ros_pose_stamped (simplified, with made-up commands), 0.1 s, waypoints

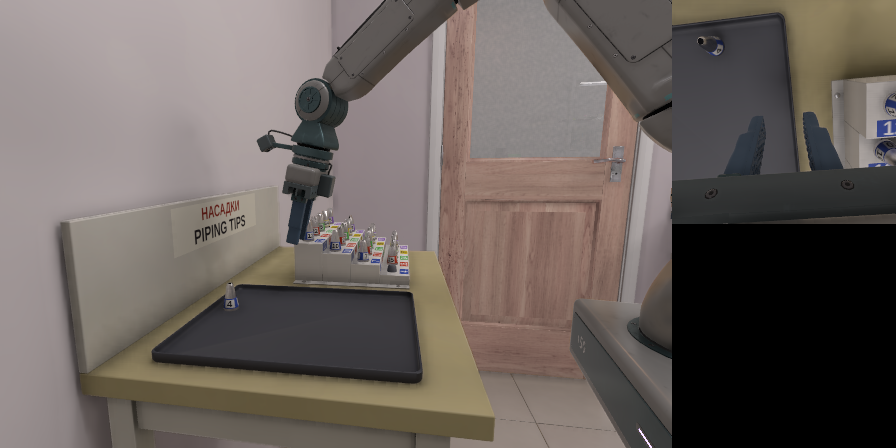R 604 -104 112, 21 3 -98, 14 -99 -1, 33. Camera 336 484 233, 31 -94 -16, -95 -31 -1
pose: {position: {x: 0.6042, y: -0.1035, z: 0.1123}, orientation: {x: -0.992, y: -0.069, z: -0.107, w: 0.010}}
gripper: {position: 0.0328}

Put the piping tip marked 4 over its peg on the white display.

pose: {position: {x: 0.6194, y: -0.0810, z: 0.0989}, orientation: {x: -0.994, y: -0.068, z: -0.086, w: 0.006}}
